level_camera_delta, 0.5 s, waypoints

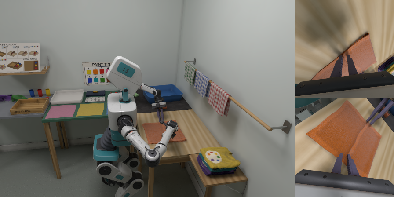R 184 998 1317, -2 85 53, 75 -34 57, 18. L 149 995 1587, 17 85 -51, 90 -34 -26, 18. Base. Camera 1024, 1 44 90, 100 -2 0

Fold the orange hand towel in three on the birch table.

R481488482488489513505 L477488513506510516506
